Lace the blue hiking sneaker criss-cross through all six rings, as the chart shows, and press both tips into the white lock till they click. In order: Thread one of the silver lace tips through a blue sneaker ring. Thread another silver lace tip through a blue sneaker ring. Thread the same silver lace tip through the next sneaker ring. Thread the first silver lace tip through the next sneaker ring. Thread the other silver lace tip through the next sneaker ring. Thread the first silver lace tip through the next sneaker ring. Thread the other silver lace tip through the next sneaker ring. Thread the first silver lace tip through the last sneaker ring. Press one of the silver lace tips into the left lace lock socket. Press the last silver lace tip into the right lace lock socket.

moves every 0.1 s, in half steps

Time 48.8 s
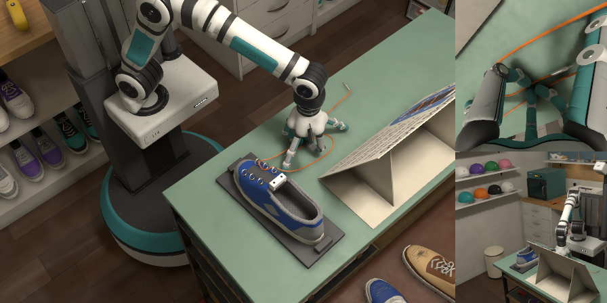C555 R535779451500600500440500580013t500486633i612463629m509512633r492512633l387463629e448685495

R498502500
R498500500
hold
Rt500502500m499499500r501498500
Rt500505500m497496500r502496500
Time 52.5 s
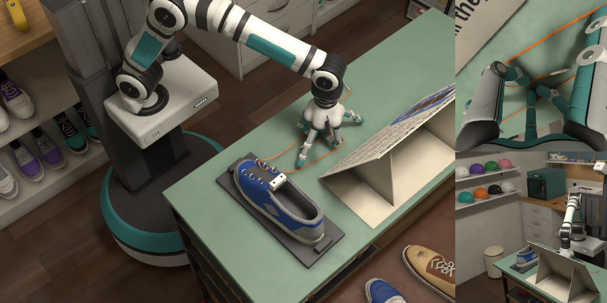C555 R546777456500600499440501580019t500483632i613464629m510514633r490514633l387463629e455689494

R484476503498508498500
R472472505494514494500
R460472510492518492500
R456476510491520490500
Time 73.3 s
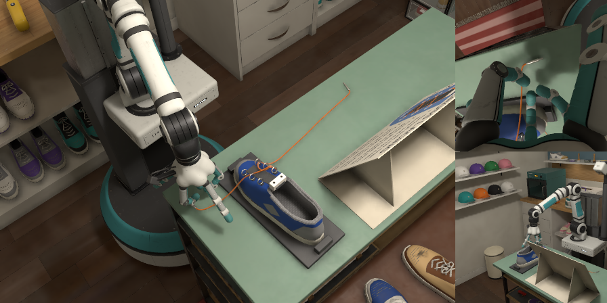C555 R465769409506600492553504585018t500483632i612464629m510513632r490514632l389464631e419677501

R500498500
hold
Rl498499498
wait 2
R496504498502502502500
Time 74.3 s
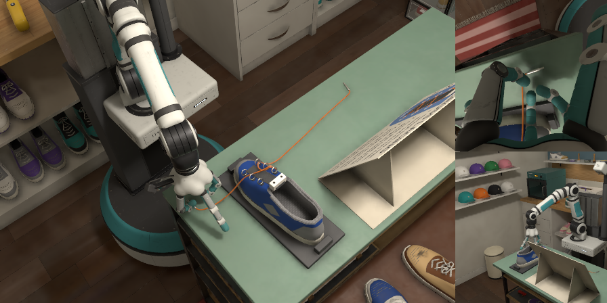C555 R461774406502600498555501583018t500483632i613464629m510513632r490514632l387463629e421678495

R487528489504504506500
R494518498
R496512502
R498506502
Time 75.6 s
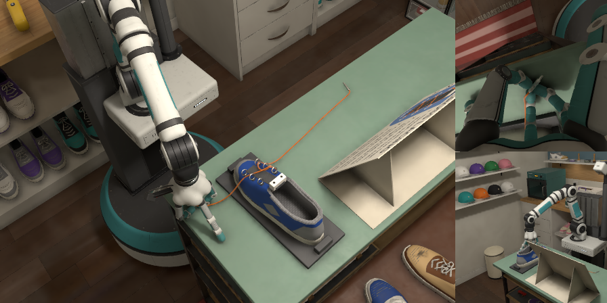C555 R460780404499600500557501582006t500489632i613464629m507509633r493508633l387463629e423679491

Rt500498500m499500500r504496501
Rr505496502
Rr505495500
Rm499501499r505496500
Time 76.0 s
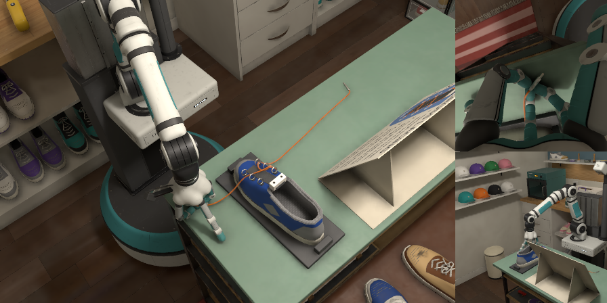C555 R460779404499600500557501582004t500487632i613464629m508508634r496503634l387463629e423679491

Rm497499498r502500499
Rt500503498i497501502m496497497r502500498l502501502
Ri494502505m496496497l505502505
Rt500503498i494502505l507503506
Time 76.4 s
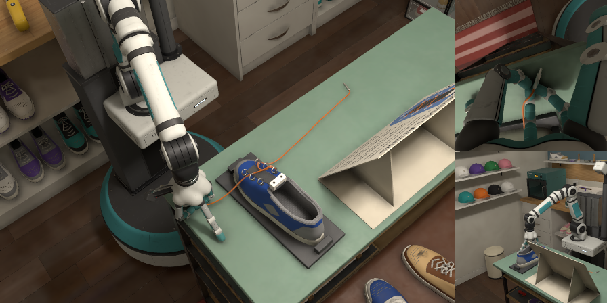C555 R460780404499600500557501582002t500488632i611464631m507508633r497501633l388463630e423679491

Rt500501501i503499497m498499500r502501502l499500498
Rt500504501i505498496m496496501r504499501l496499496
hold
Rt500505500m495495501
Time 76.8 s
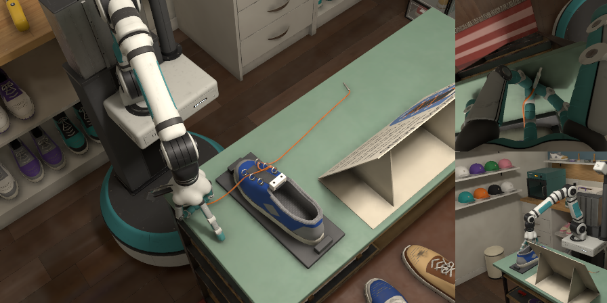C555 R460779404499600500557501582000t500489634i613463629m506507635r497501635l388464630e423679492

Rt500507499m494494499
Rt500507498m494494498
Rt500508498m494494498
Rt500509497m494494497
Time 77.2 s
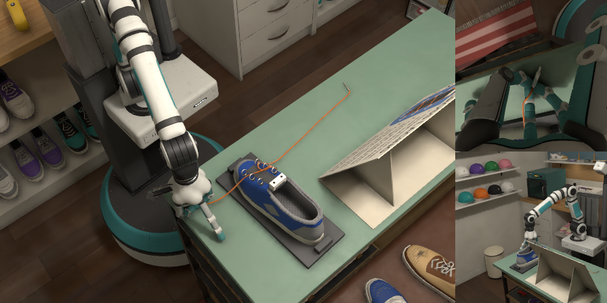C555 R460779404499600500557501582000t500491636i613463629m505506636r496501636l387464629e423679492

R500504500t500506497m497497498r504500498
R500498500t500506494i499501501m495495496r506497496l502500502
R500490500t500507493i495502504m494493495r507495494l505501505
R498478500i493502506l506502505
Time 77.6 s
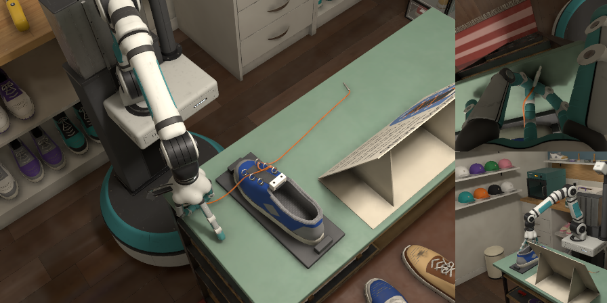C555 R460778404499600500557501582000t500493635i611464631m506505637r495503637l388464630e423679492

R498472500i494502505l506502505
R498478500t500506495i494502505m493495495r506495494l506502505
R498488500i494502505l506502505
R498494500i494502504r507495494l506502505
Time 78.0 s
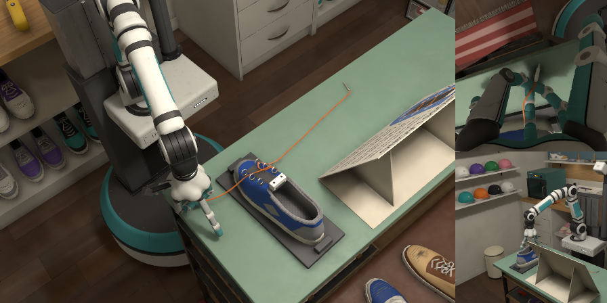C555 R460774404499600500557501582000t500493635i604466637m506504637r495503637l396466637e422679493

Rt500506495l504501503
Rl501500501
Ri496501502l499500499
Ri495502503
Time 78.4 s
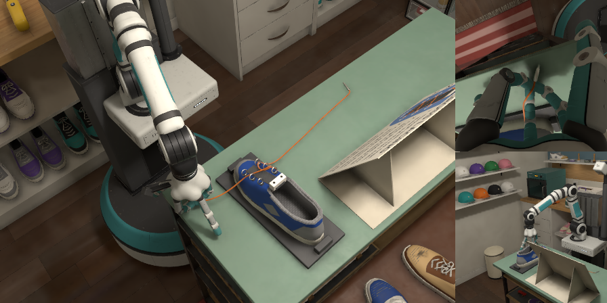C555 R460773404499600500557501582000t500493635i599468640m506504637r495503637l400467640e422679493

Ri495502503
R498500504l502501501
Rl504501502
Rl504501503
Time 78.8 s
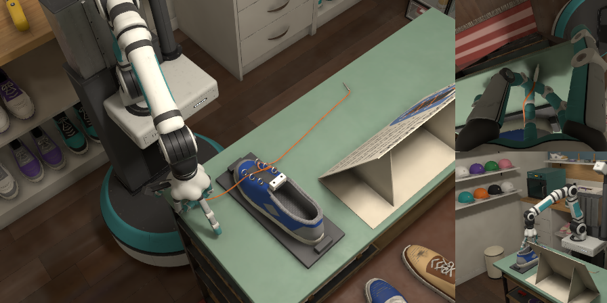C555 R460774405499600500557501582000t500493635i594470643m506504637r495503637l400468639e422679494

Rl504501503
hold
Rl500500499
hold
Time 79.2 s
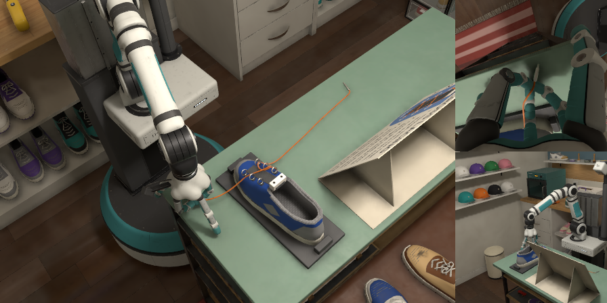C555 R460773405499600500557501582000t500493635i594470643m506504637r495503637l404469642e422679494

R500498500l499500499
R504500498l503501502
R508504494
R513508487
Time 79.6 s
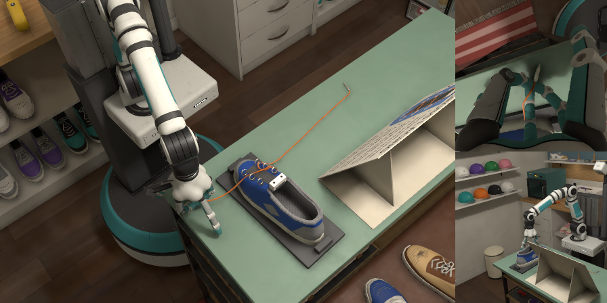C555 R461774404499600500557501582000t500493635i594470643m506504637r495503637l405469642e423679492

R519510485
R521510485
R519510485
R517512487
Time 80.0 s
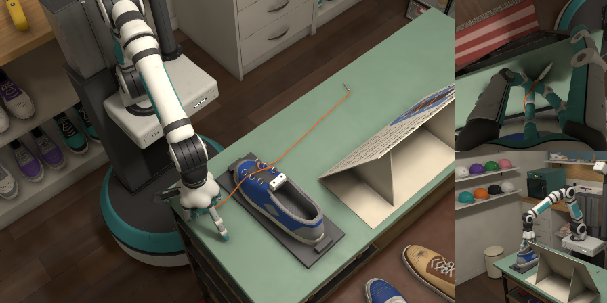C555 R466777400499600500557501582000t500493635i594470643m506504637r495503637l406470643e425681488

R515510489
R510508493
R506506496
hold
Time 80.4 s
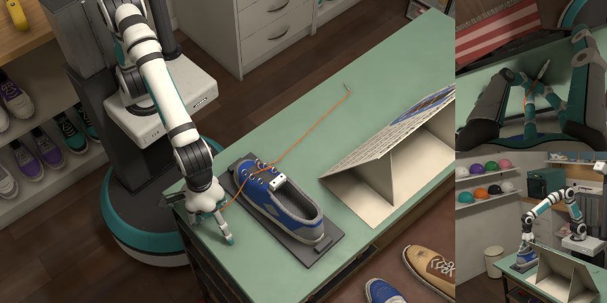C555 R468778398500600499557501582000t500493635i595469642m506504637r495503637l406469643e427681486

hold
hold
hold
hold
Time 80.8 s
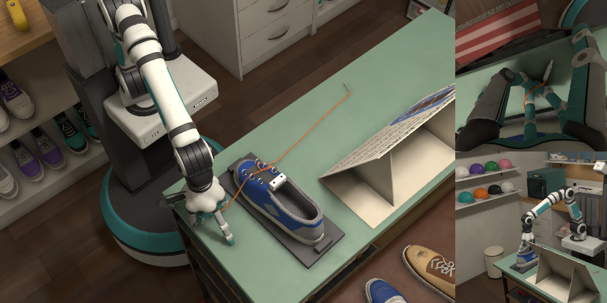C555 R468778398500600498557501582000t500493635i595469642m506504637r495503637l406469643e427681486

Rl500501500
Rr506495494l499500499
Rt500501496i504498497m496500495r503500495l494498496
Rt500494498i508497495m501507497r497509500l491498494
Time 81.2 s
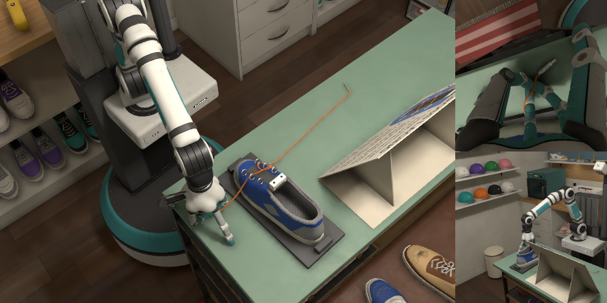C555 R468778398500600498557501582000t500493634i596469641m506504637r494504636l405468642e427681485

R498504500t500490499i514495490m503509496r495511499l484495488
Rt500491500i514496489m503508497r495510500l486496489
Rr498505497l489497491
Rl495499496
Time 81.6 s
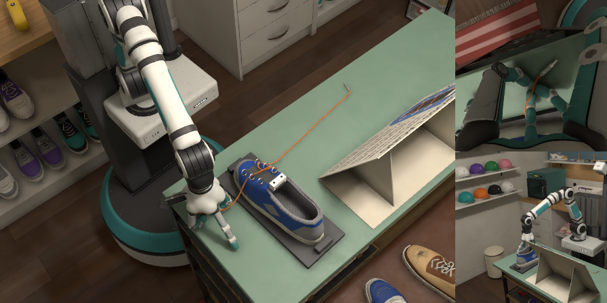C555 R468779398499600500557501582017t500484633i611464631m509513633r490514634l389464630e427682485

Rm501501500r500500498
R498496502
R498486502
R498476506498498498500
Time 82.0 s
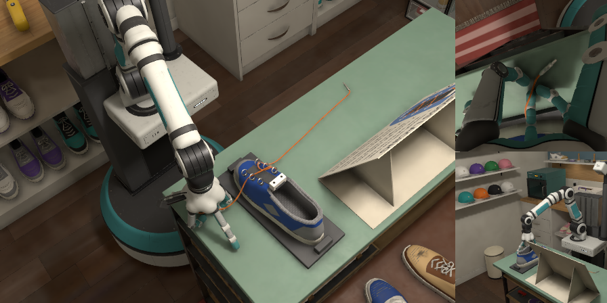C555 R468778398499600500557501582018t500483633i613464629m510514633r490514633l387464629e427682485

R499466516494492494500
R499462526492488492500
R499466528490486493500
R499478522492488492500
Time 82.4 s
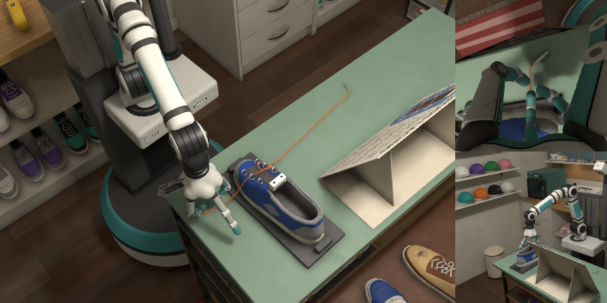C555 R469771402504600495551503586018t500483633i613464629m510514633r490514633l387464629e423679494

R499490512
R498496504
R500498500500500500500
hold
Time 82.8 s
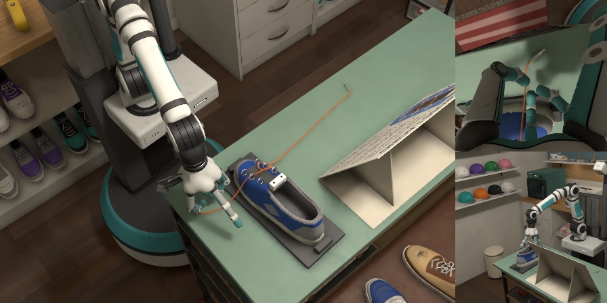C555 R469769404506599492548504588018t500483633i613464629m510514633r490514633l387464629e422678497

hold
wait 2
R490506497502492502500
R480516491504484506500
R469528488508478508500
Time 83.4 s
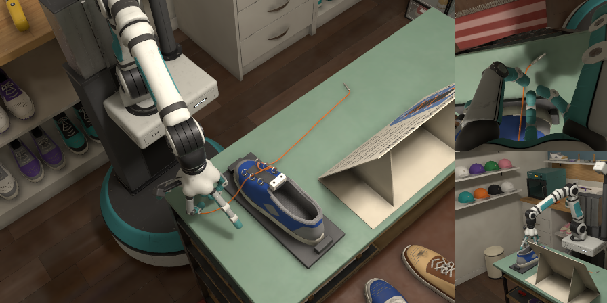C555 R467771403505600494543503590018t500483633i613464629m510514633r490514633l387464629e422678495

R465534486509474510500
R471532489506480508500
R484526495504490504500
R494518498502496502500
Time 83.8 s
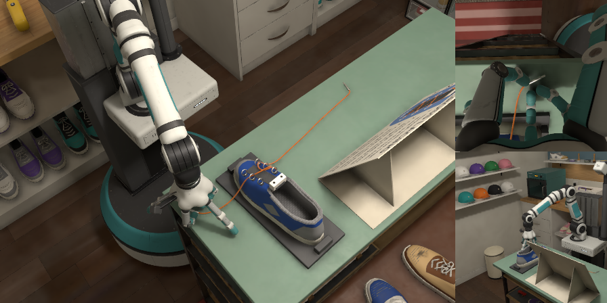C555 R461777401500600500530500596018t500483633i613464629m510514633r490514633l387464629e424680489

R498510500
hold
hold
Rt500502500m499499500r501499500
Rt500505500m497496500r503496500
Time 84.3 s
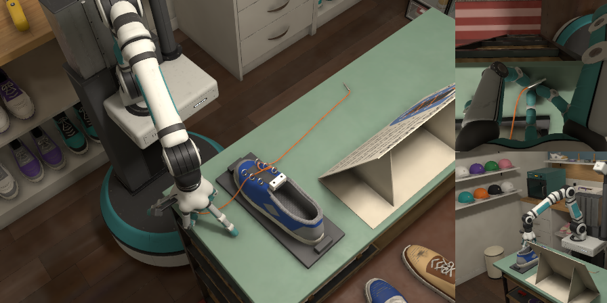C555 R461780401500600500529500596018t500483633i613464629m510514633r490514632l387464629e424680488

hold
Rt500505500m497496500r503496500
Rt500505500m497496500r503496500
Rt500505500m497496500r503496500
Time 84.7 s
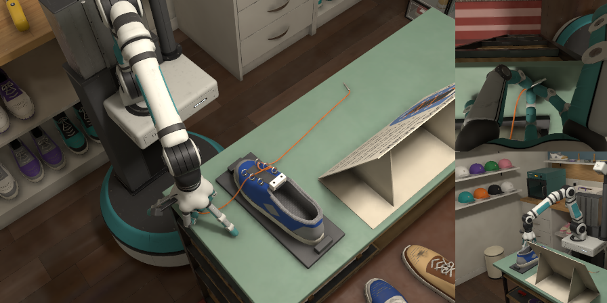C555 R461779401500600500529500596006t500490633i613464629m507509633r493509633l387464629e424680488

Rt500505500m497496500r503496500
Rt500499500m499500499r505495501
Rt500503497i499500501m497497497r503497497l501500501
Rt500506496i497501503m496495496r504496496l505501505
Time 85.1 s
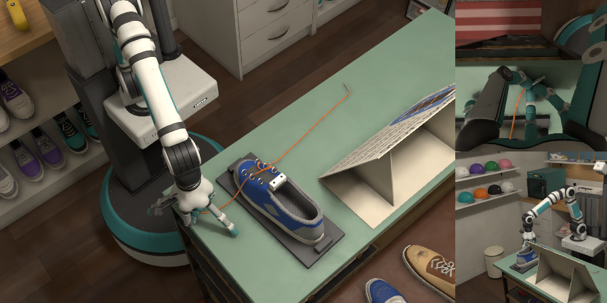C555 R461779401500600500529500596003t500491633i613464629m507508634r494506635l387464629e424680488

Ri495502505r503497495l506502505
Ri494502505l506502505
Rt500505497i494502505l506502505
Ri494502505l506502505
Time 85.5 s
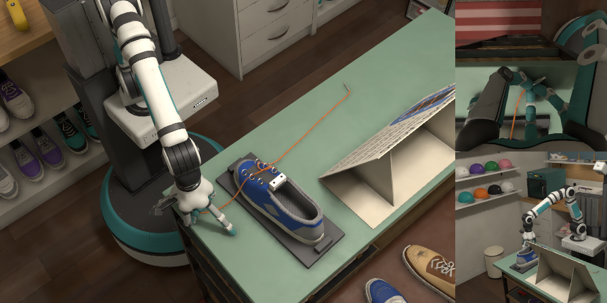C555 R461779401500600500529500596003t500492633i607465634m507509635r494507634l393465634e424680488

Ri494502505l506502505
Ri494502504l506502505
R498498502i494501504l505501503
R498490502i496501503l503501502
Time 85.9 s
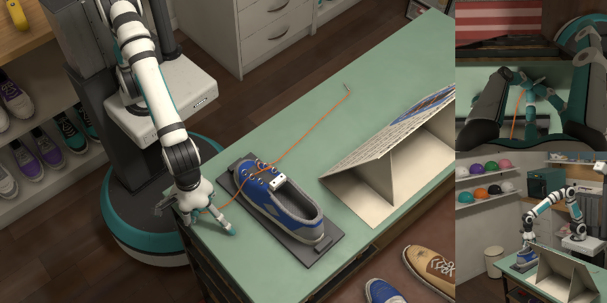C555 R461779401500600500529500596003t500492633i600468639m507509635r494507634l395466636e424680488

R498480502i496501503
R498474502i498501501
R498476500i501500499
R498484500i501500499
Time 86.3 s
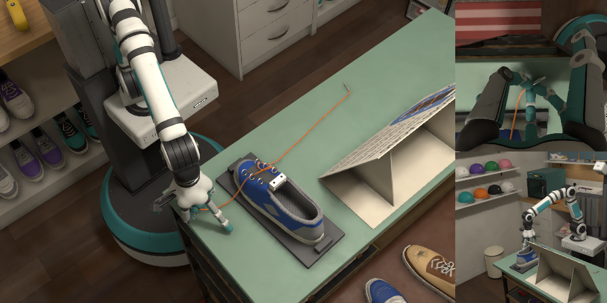C555 R461774401500600500529500596003t500492634i597469642m507509635r494507634l402468641e424680490

R498490502i499500500
hold
R498498500i497501501
hold
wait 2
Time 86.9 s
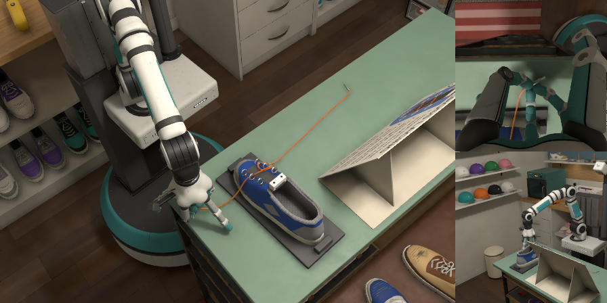C555 R461773401500600500529500596003t500492634i594469642m507509635r494507634l402468641e423680490

R500482502494502494500
R504460502487504489500
R508426504479510479500
R514402505470514471500
